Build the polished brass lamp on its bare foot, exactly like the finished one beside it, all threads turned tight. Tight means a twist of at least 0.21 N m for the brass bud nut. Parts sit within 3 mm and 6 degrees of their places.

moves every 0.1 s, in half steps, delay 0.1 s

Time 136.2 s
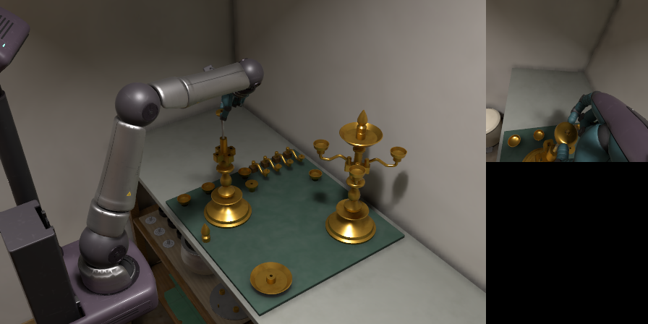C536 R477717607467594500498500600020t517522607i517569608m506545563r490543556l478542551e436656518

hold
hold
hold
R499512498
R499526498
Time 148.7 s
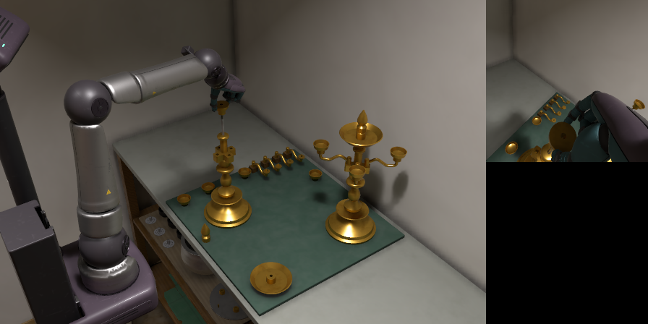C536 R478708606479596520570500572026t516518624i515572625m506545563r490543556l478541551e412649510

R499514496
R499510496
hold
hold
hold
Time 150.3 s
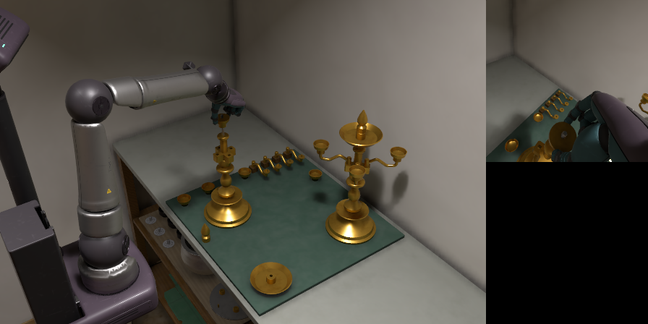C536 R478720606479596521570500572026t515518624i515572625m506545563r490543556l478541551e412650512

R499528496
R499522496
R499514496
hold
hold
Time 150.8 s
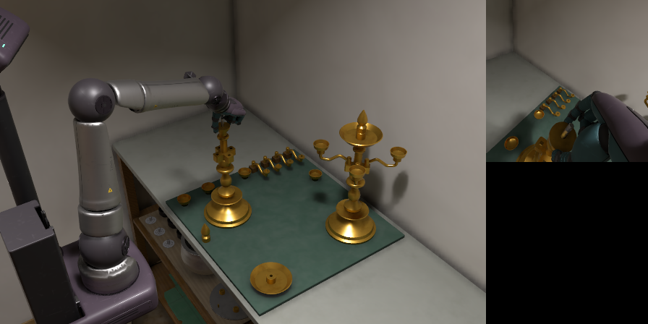C536 R478726606479596521570500572026t515518624i515572625m506545563r490543556l478541551e413650514

hold
Rt502510498i501490498
Rt500503500i500497500
Rt500499500i500501500
Rt500497500i500503500
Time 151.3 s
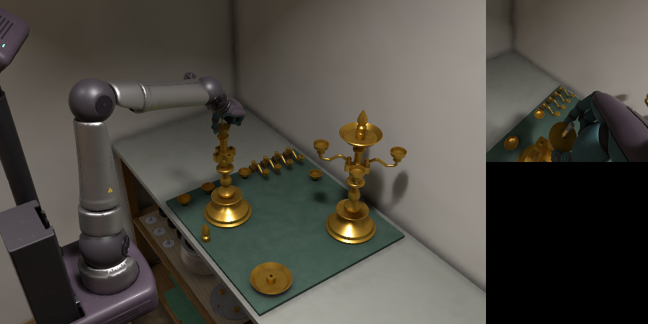C536 R478727606479596521570500572027t515517624i515573625m506545563r490543556l478541551e413650514

Rt500495500i500505500
Rt500494500i500508500m500499505r500498504l500500503
Rt500497500i500506500m500500506l500499503
Rt500499500i500503500m500500506r500498507l501498506
Rt500501500m500500505r500499504l500499504
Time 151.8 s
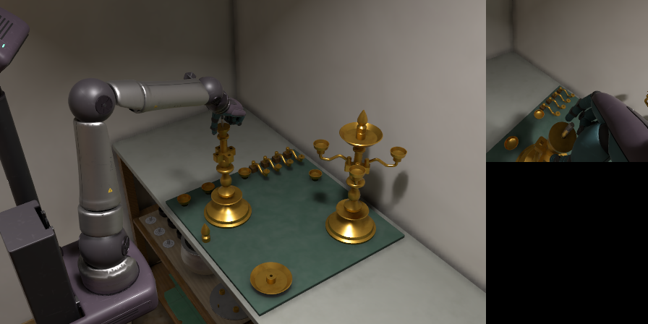C536 R478727606479596521570500572037t515511624i515581626m506545568r490541559l478541554e413650514

Rm500499504r500500504l500500503
R500496494m500499504r500500502l500500502
R508488487r500500502
R519476476r500500502
R534460465l501500501
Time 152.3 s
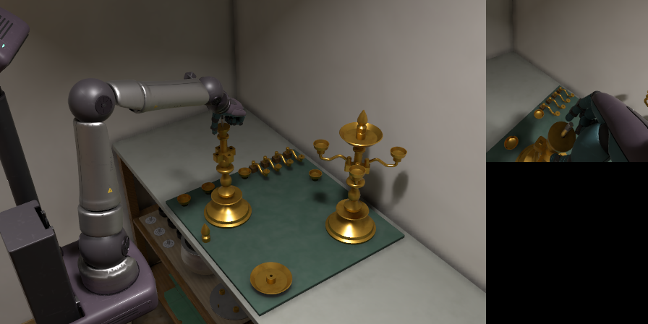C536 R479725605479596521570500572036t515512624i515582626m506544574r490541565l478540558e413650513

R541450456r500499501
R541450456l500499501
R533458463
R521474476
hold
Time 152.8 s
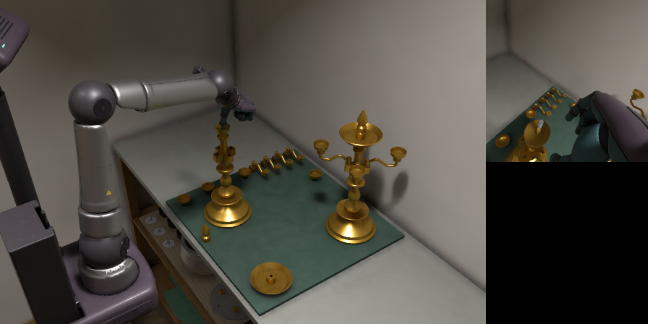C536 R486717598479596521570500572036t515512624i515582626m506544574r490540566l478539560e414650510

hold
hold
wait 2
R500498494 B500501500
R499498492 B500502500
R500498489 B501503500
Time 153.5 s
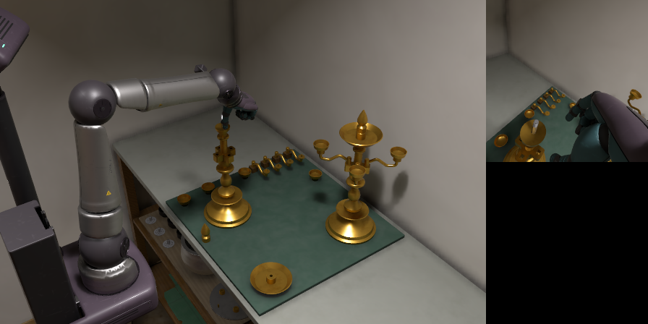C536 R487717598479596521570500572036t515512624i515582626m506544574r490540566l478539560e414650510

R502498487 B502504500
R503498484 B502505500
R504498482 B502506500
R503498480 B502507500
R505498477 B502508499
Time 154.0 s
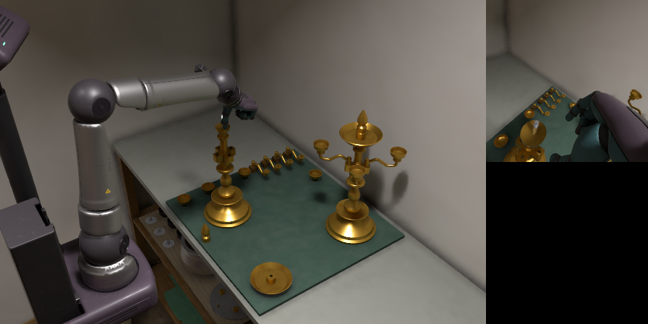C536 R487717598479596521570500572036t515512624i515582626m506544574r490540566l478539560e413649511

R506498475 B503509499
R506498470 B503510500
R506498470 B503510500
R506498468 B503511500
R506498464 B504512500
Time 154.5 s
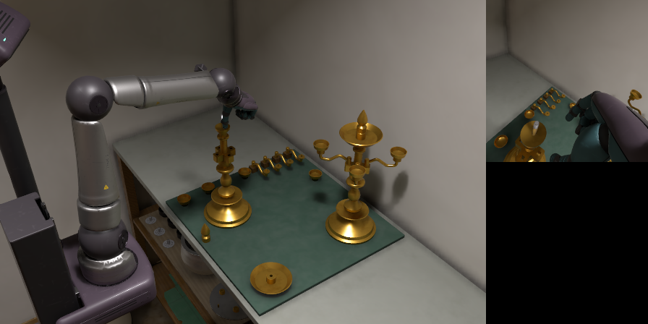C536 R487717598479596521570500572036t515512624i515582626m506544574r490540566l478539560e412649513

R508498463 B504513500
R509500461 B504514499
R509500459 B505514499
R508498457 B505514499
R510498456 B505515500
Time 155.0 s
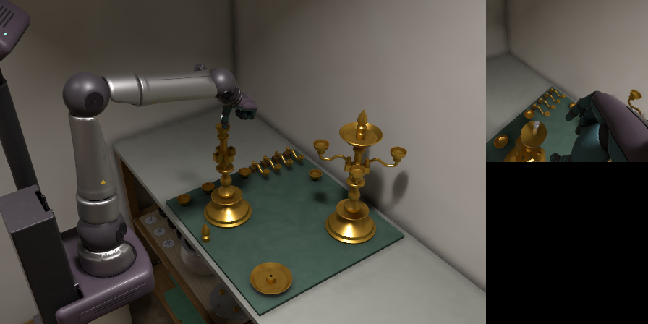C536 R487717599479596521570500572036t515512624i515582626m506544574r490540566l478539560e409648517

R512498455 B505516500
R510498456 B505516500
R509498454 B505516499
R510498452 B505517499
R510498452 B505517500
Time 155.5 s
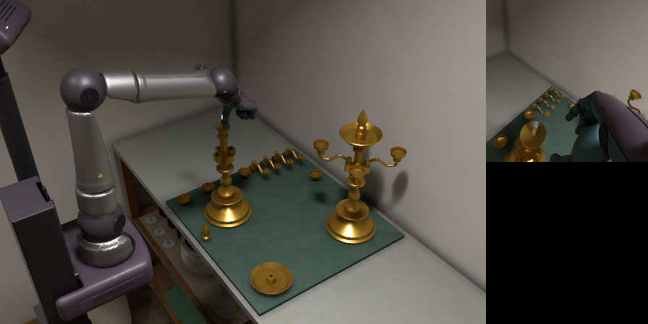C536 R487717598479596521570500571036t515512624i515582626m506544574r490540566l478539560e407648522

R510500452 B505517500
R512500451 B505517500
R512498449 B506517499
R512498451 B506517499
R512498451 B505517499
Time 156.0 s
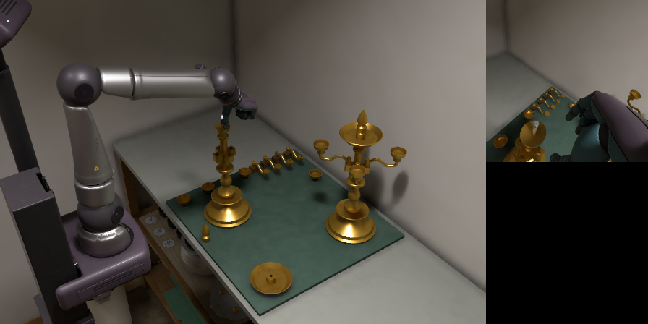C536 R487717598479596521570500571036t515512624i515582626m506544574r490540566l478539560e403647528

R510500452500498500500 B505517500
R509498452 B505517500
R511500454 B505516500
R511500454 B505516499
R511500454 B505515499
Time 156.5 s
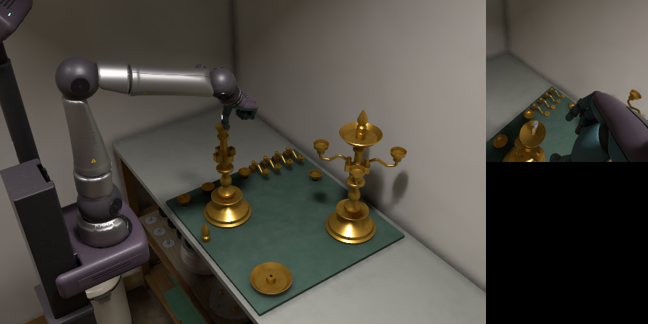C536 R487717598479596521570500572036t515512624i515582626m506544574r490540566l478539560e401647535

R510498456 B505515500
R511498458 B504515500
R509498459 B504514500
R507498461 B504513499
R507500461 B504513500
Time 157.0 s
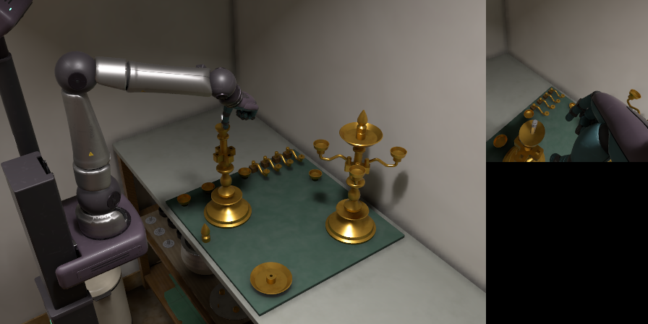C536 R487717598479596521570500572036t515512624i515582626m506544574r490540566l478539560e398647542

R508500463 B504512500
R507500466 B504511500
R508498468 B504510499
R506498470 B503510499
R506498475 B502509500
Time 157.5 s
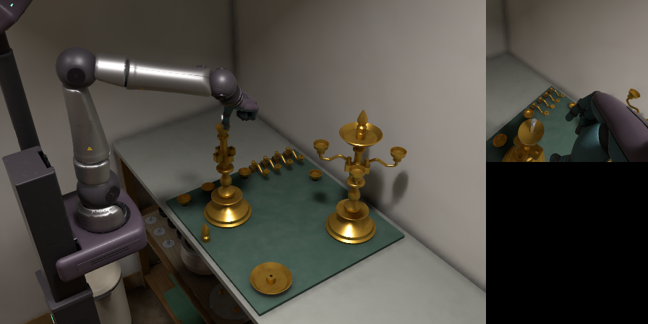C536 R487717597479596521570500572036t515512624i515582626m506544574r490540566l478539560e397647548

R504500475 B502508500
R503500478 B502507500
R503500480 B502506500
R503500484 B502505500
R504498486 B501504500
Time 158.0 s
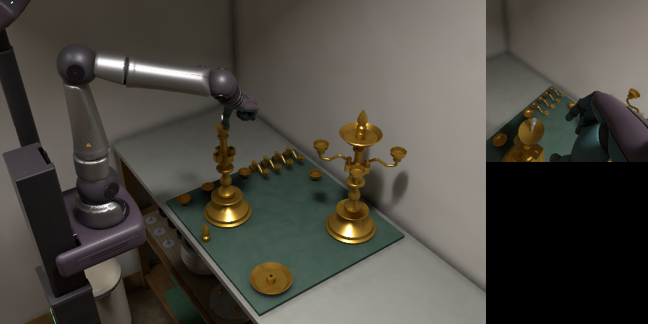C536 R487717597479596521570500572036t515512624i515582626m506544574r490540566l478539560e396647553

R502498489 B501503500
R501498491
hold
hold
hold
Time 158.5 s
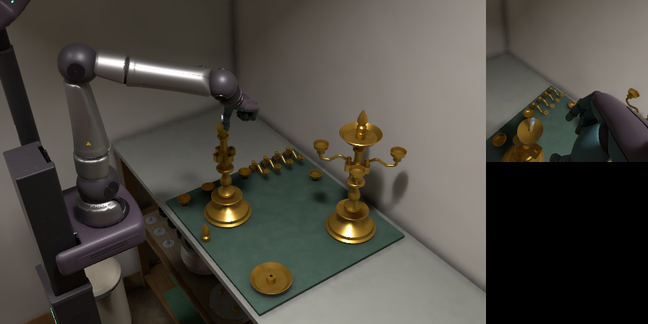C536 R488717596479596521570500572036t515512624i515582626m506544574r490540566l478539560e396647554

hold
R510514509498498501500t500503500i500497500
R521532522498494501500t500512500i500488500
R538560542496492501500i500488500
R551584558494488500500t500511500i500488500
R562602573492488501500t500503500
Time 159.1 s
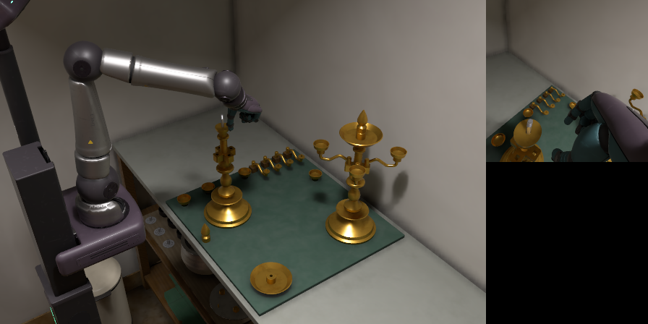C536 R490721599478596519568501573022t515521624i515572626m506544574r490540566l478539560e401648559

R566612585492488501500t500503500
R566616591490492501500t500499500i500498500
R565616598492494501500t500505499i500494498m500500499r500501499l501500499
R558612604491500499500t500503500i500500499m500499500r500501500l501500500e578568595
R552610611491506499500i500501500m500500501
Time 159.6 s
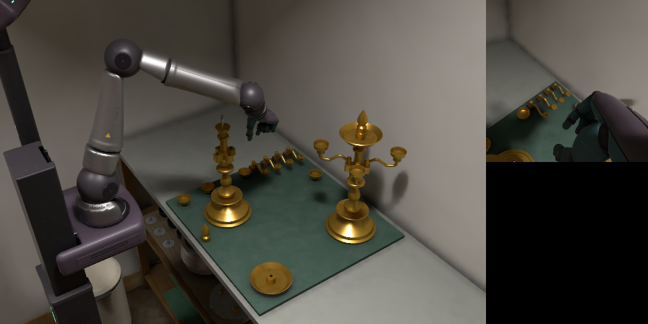C536 R503742615476596511563507578013t515526624i515564625m506544574r490540566l478539559e420656579

R548606617491510499500m500500501r500500501
R547604619491514499500
R545604622492518501500
R547604621492520501500
R545604620492520501500e535610592
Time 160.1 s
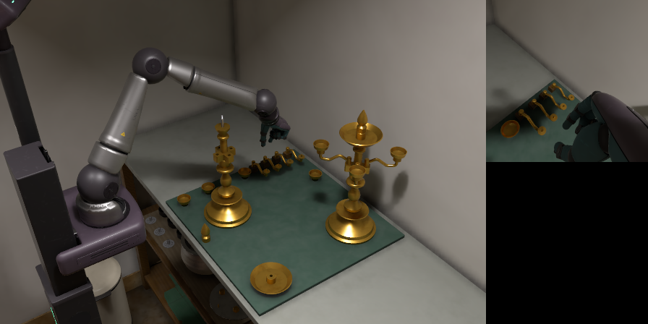C536 R513763638476597506567512573011t515528625i515565625m506544575r490540566l479539560e432672597

R540604613492520501500
R528606596494518500500
R514604574496514499500
R502592546497510499500
R494572524
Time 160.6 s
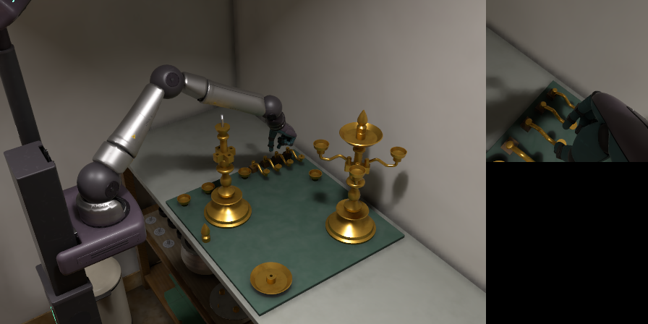C536 R521784659475597504575517564011t515528625i515565625m506544575r490540566l479539560e439693612

R493544509
R494522502
hold
hold
hold
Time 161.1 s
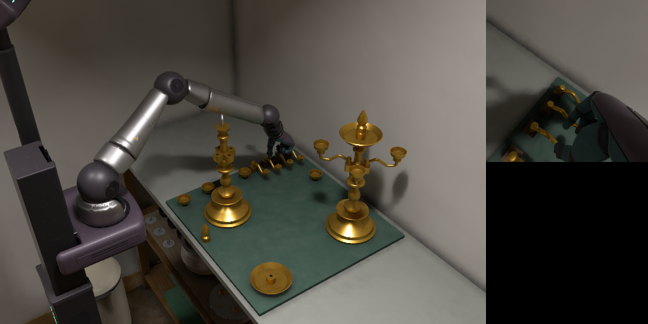C536 R520794662475597504577517562011t515528625i515565625m506544575r490540566l479539560e440698615

hold
R497512497
R494526496
R492538496
R492540494
R492534496e501522510
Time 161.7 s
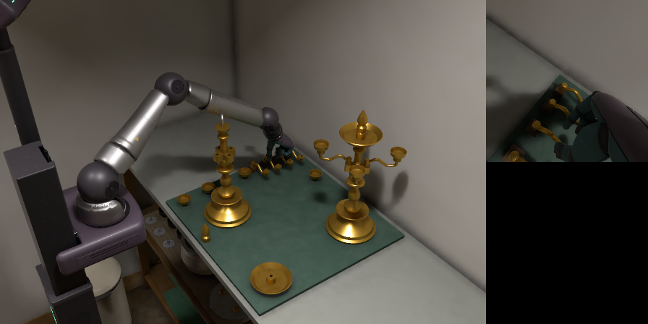C536 R519797662475597504577517562011t515528625i515565625m506544575r490540566l479539560e440699615

R492526496e499518509
R493516498e497514510
Re499508504
R499502498
hold
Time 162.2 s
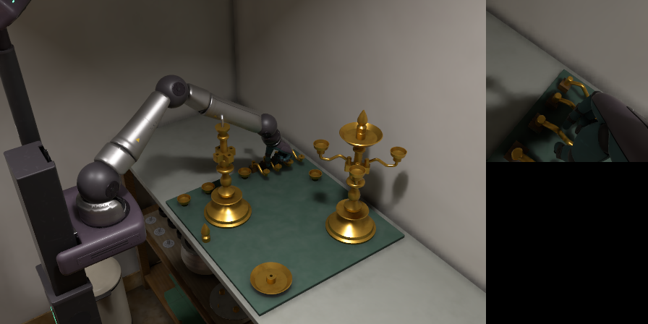C536 R518803662475597504577517562011t515528625i515565625m506544575r490540566l479539560e440702616

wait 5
R499498498
hold
hold
R499498498t500506500i500495500
hold
Rt500506500i501495500
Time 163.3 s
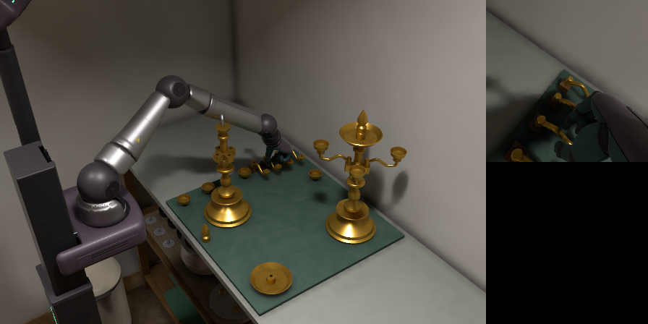C536 R518803662475597504577517562007t515531625i515563626m506544575r490540566l479539560e440702616

Rt500505500i501495500
Rt500505500i501495500
Rt500500499i500495500
Rt500499499i500495500
Rt500506498i500496498m500500499r500500499
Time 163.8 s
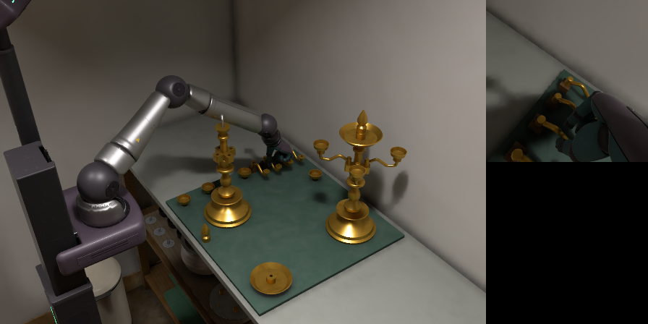C536 R518803662475597504577517562000t515534625i516556626m506544575r490540566l479539560e440702616

Rt501511497i501494497m500500497r500500497l500500498
hold
Rm500500497r500500497l501500497
Rt500508498i501493498m500500497r500500497
Rm500500497r500500497l501500497
